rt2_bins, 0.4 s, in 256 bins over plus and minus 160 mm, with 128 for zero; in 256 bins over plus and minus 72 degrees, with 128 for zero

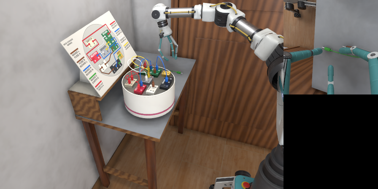R 611 -528 854, -30 11 -95, 82 -47 -31, 48, tips 0 -30 200, 27 15 200, -26 15 200. Base. Camera 339 714 1553, 29 -73 -61, -94 -32 -7

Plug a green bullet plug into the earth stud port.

0 111 130 92 138 139 154 185 128 128 128 128 128 128 128 128 128 128 128 128
